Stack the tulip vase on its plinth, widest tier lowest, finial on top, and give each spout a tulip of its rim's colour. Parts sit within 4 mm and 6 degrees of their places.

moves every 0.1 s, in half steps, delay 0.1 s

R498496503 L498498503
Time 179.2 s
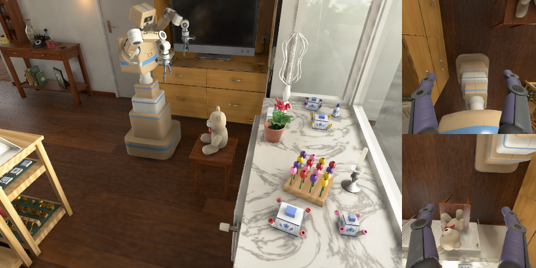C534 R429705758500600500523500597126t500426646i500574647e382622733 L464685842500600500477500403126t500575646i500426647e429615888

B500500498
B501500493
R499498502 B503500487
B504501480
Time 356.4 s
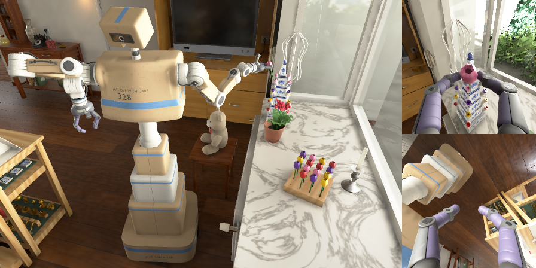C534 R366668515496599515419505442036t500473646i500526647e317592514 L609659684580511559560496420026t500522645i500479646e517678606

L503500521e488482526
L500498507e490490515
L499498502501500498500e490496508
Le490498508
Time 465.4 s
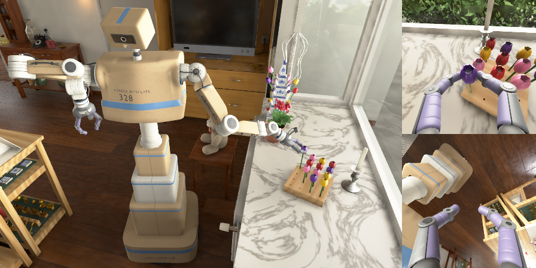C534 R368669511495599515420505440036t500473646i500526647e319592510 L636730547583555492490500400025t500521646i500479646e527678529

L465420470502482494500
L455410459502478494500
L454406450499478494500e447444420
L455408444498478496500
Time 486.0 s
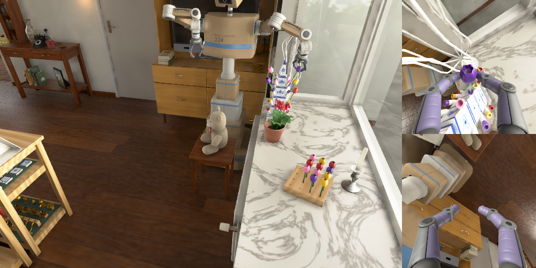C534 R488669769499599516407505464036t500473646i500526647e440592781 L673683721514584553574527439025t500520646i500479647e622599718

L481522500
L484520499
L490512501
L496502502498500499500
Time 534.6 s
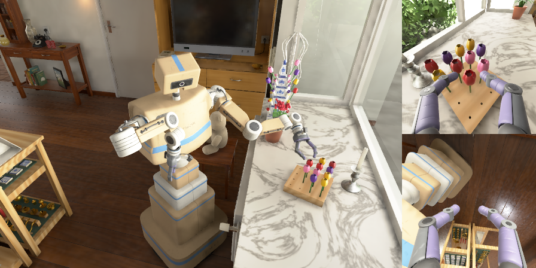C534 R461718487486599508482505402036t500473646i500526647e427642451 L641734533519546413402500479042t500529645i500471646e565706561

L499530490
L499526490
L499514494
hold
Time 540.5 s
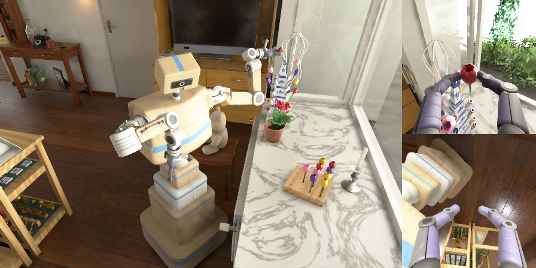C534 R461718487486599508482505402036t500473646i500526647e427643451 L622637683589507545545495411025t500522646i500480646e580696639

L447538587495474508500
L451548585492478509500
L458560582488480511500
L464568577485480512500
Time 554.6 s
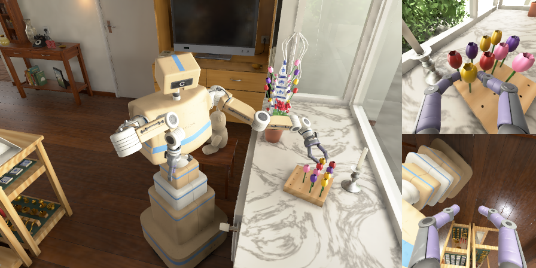C534 R461718487486599508482505402036t500473646i500526647e427642451 L659741534526546415404501471028t500523646i500478647e578700575

Lt500491497i500514495
Lt500489496i500516494
Li500516495
hold
hold
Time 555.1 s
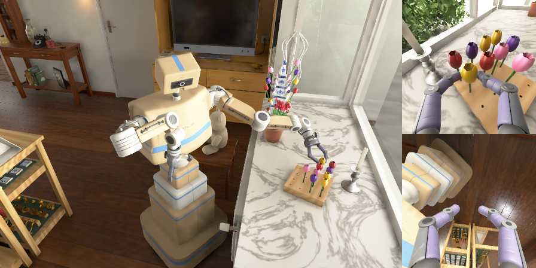C534 R461718487486599508482505402036t500473646i500526647e427642451 L659741534526546415404501471026t500522645i500479646e578700575

L497472501
L496450502
L494444501
L496448502
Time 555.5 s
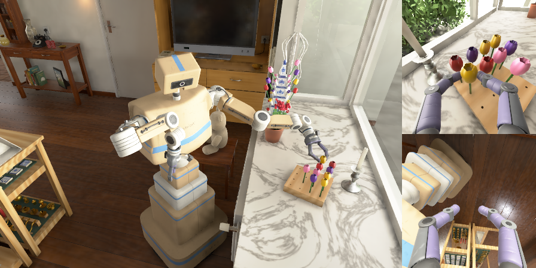C534 R461718487486599508482505402036t500473646i500526647e427642451 L659737534526546415404501471026t500522645i500480646e578699573

L498452513501494503500
L502454530501486506500
L503450547501478506500
L504442563500472507500
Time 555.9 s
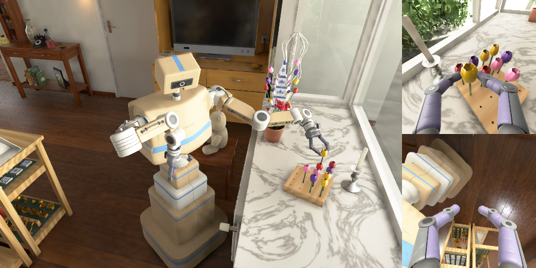C534 R461718487486599508482505402036t500473646i500526647e427642451 L659727537529547417406499467026t500522645i500480646e577697571

L505438573497466508500
L505438580497464508500
L503434583497464508500
L502434585497464505500
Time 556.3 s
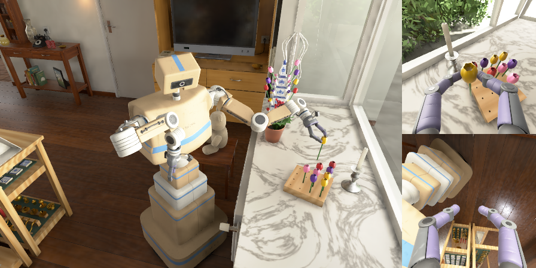C534 R461718487486599508482505402036t500473646i500526647e427642451 L661715552545548425416494446026t500522645i500480646e576700570

L501434587495462504500
L498434590495462504500
L495432588494464501500
L492430588496464499500
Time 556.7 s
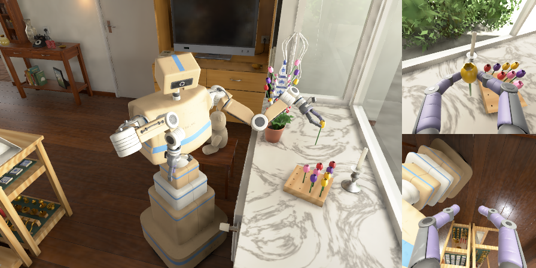C534 R461718487486599508482505402036t500473646i500526647e427642451 L662702570562549439435489425026t500522645i500480646e577704577

L489432586495464497500
L486432587495464497500
L483432584496466492500
L480432585497468491500e515500572
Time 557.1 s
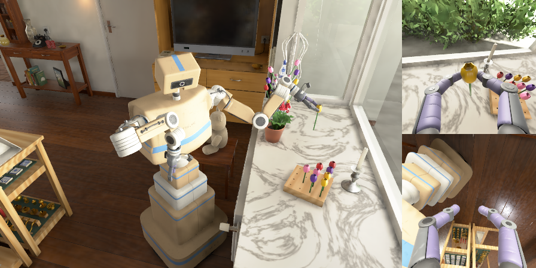C534 R461718487486599508482505402036t500473646i500526647e427642451 L661688590577546456457487411026t500522645i500480646e581707589

L477430586498470489500
L476432584500470488500
L472434582502470487500
L468432582503472485500
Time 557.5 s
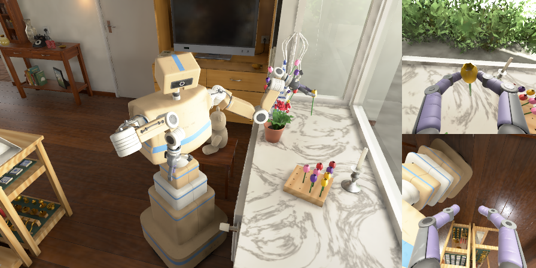C534 R461718487486599508482505402036t500473646i500526647e427642451 L657674608588539475478488403026t500522645i500480646e583706605

L465432582504472486500
L463434581507472486500
L461434585508472484500
L461438582509472487500
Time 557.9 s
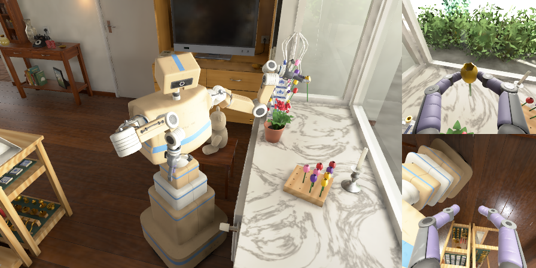C534 R461718487486599508482505402036t500473646i500526647e427642451 L651660626595530495498493400026t500522645i500480646e583703622

L458440582510472488500
L457440584512472486500
L454444585512470489500
L453446586514470490500
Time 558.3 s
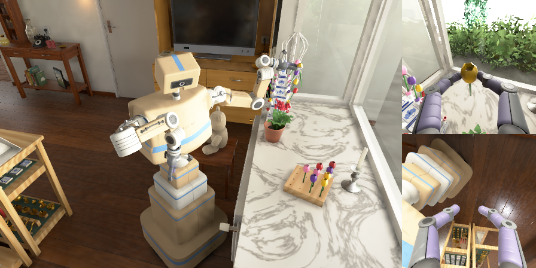C534 R461718487486599508482505402036t500473646i500526647e427642451 L643648644597520517517499401026t500522645i500480646e580698636

L450450587513470492500
L450456587512470493500
L451462590509470497500
L448470593507468500500
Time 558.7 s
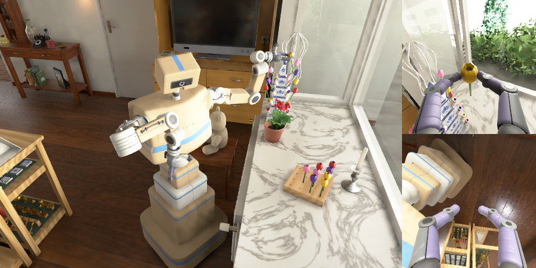C534 R461718487486599508482505402036t500473646i500526647e427643451 L633638663591512539538506408026t500522645i500480646e576695646

L448482593502468504500
L449492596498468506500
L451508597493470507500
L452520595489470510500
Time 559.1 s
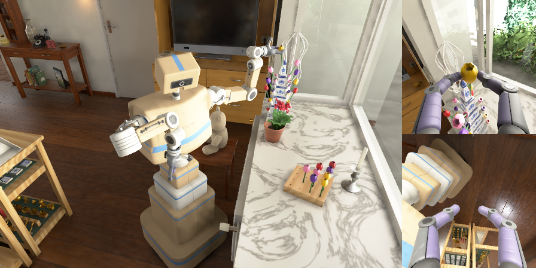C534 R461718487486599508482505402036t500473646i500526647e427643451 L622634684580513558558510419026t500522645i500480646e571693653

L456534593481470511500
L461544589476472511500
L467556586473476508500
L472564582470480506500
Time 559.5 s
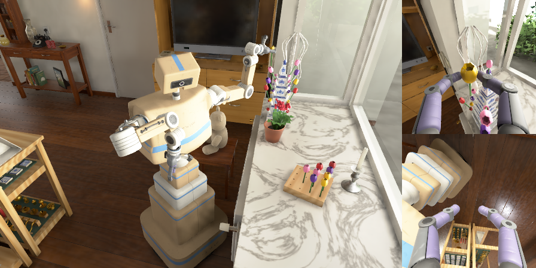C534 R461718487486599508482505402036t500473646i500526647e427643451 L613642704565527571573505431026t500522645i500480646e566692659

L477572578466482504500
L483574573466486501500
L491580568468490498500
L499584567470496495500
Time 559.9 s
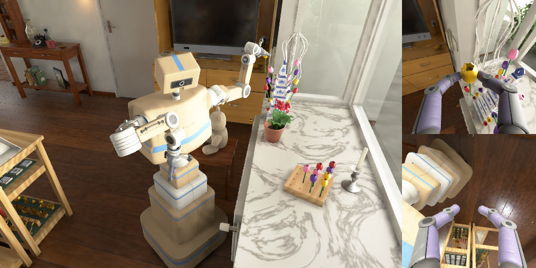C534 R461718487486599508482505402036t500473646i500526647e427643451 L609657721555546570581493441026t500522645i500480646e562693662

L509588563472504489500
L516586559475510484500
L524582551479516481500
L529574543483520479500
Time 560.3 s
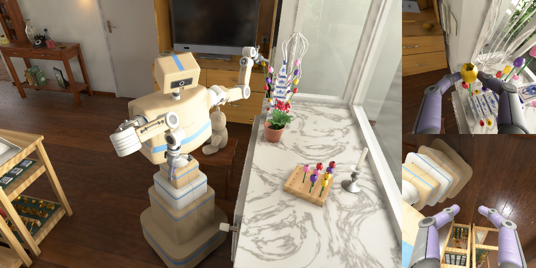C534 R461718487486599508482505402036t500473646i500526647e427643450 L611677734560556557578475443026t500522645i500480646e563696660

L531562530485520478500
L527550518490518482500
L520536506494514487500
L513526499497508491500
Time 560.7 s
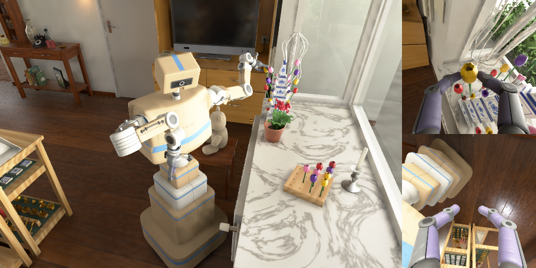C534 R461718487486599508482505402036t500473646i500526647e427643450 L618691740574552541565458437026t500522645i500480646e566694658

L506514499
L500504500
L498498499500502500500
hold
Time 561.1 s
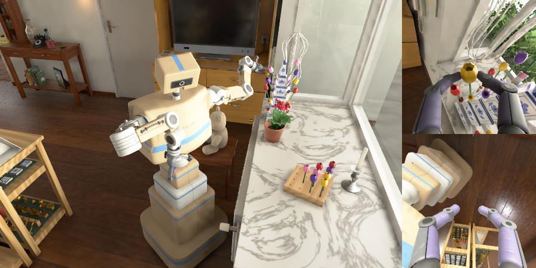C534 R461718487486599508482505402036t500473646i500526647e427643450 L620695740578550538561454435026t500522645i500480646e566694658

hold
hold
hold
L499508494
L501520491
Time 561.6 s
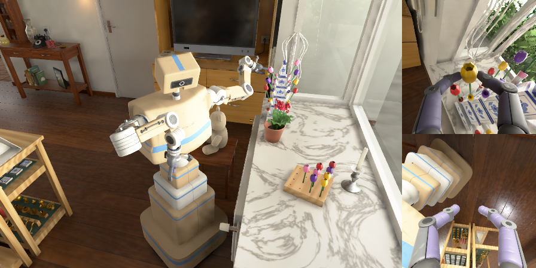C534 R461718487486599508482505402036t500473646i500526647e427643450 L621695740578550537560454435026t500522645i500480646e566694658

L503528488
L503524488
L504524486
L505524489
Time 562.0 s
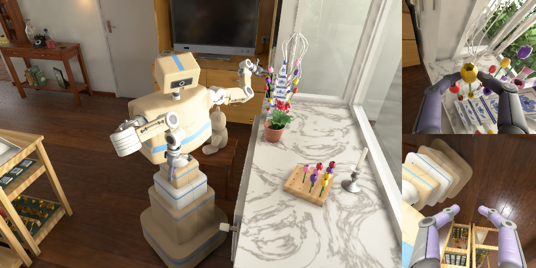C534 R461718487486599508482505402036t500473646i500526647e427643451 L622701738578550537560454435026t500522645i500480646e567698655

L505524489
L503522488
L501512491
hold
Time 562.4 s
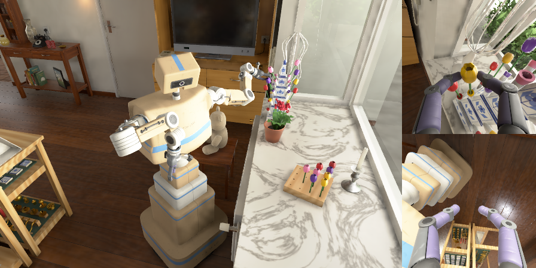C534 R461718487486599508482505402036t500473646i500526647e427643451 L623707735578550537560454435026t500522645i500480646e568702652

hold
Lt500492498i500511497
Lt500497499i500504499
Lt500501500i500499500
Lt500503500i500497500
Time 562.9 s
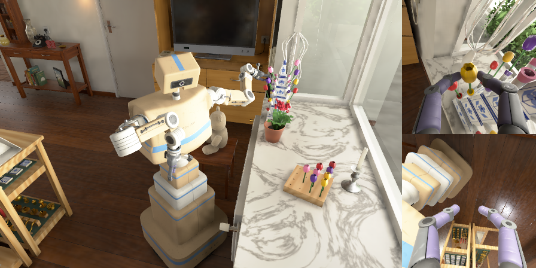C534 R461718487486599508482505402036t500473646i500526647e427643450 L623707735578550537560454435027t500522646i500479647e569702651

Lt500505500i500495500
Lt500507500i500493500
Lt500504500
Li500497500
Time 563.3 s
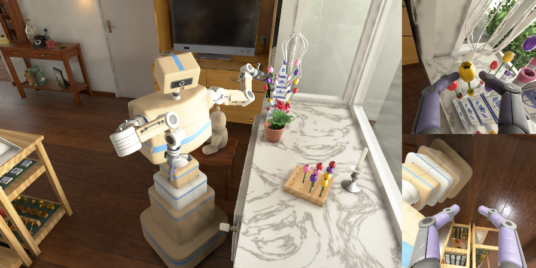C534 R461718487486599508482505402036t500473646i500526647e427643450 L623707735578550537560454435039t500528646i500473647e568702652

hold
L497498501
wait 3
L483478501
L468458501
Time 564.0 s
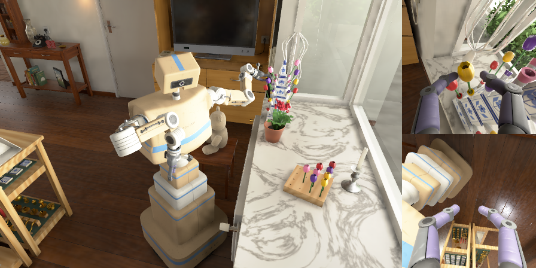C534 R461718487486599508482505402036t500473646i500526647e427643451 L623707735578550537560454435041t500529646i500471647e568702652

L462444499501500498500
L463438495502500497500
L465422484505502492500
L468408472509502489500
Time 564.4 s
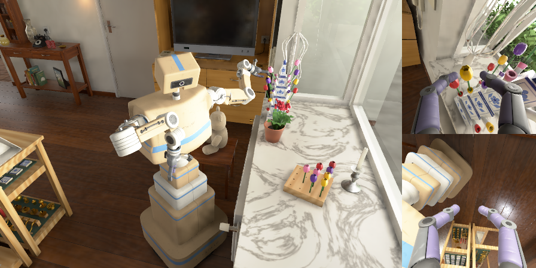C534 R461718487486599508482505402036t500473646i500526647e427643450 L617697735579549538560454435041t500529646i500471647e569699653

L474400459514500485500
L483400453518498483500
L489400447520496480500
L496402445522492481500
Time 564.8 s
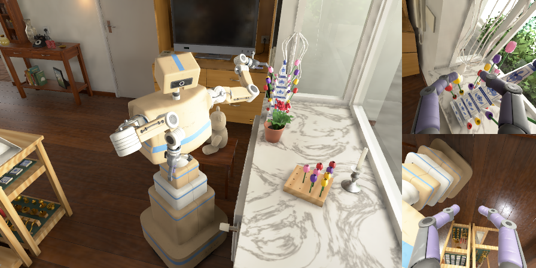C534 R461718487486599507482505402036t500473646i500526647e427643451 L612677727583537542556455430041t500529646i500471647e576692648

L502404439524486482500e526506450
L509410432523482484500e514532457
L516420422522482485500e494560472
L523436414519484489500e472576499
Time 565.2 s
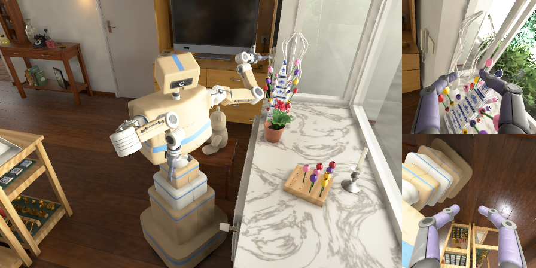C534 R461718487486599507482505402036t500473646i500526647e427643451 L612658714581519555558460429041t500529646i500471647e581694639

L529454404517490492500e460572517
L534470398515496495500e458552527
L536486394511504498500e469536518
L537498393506512499500e481524504
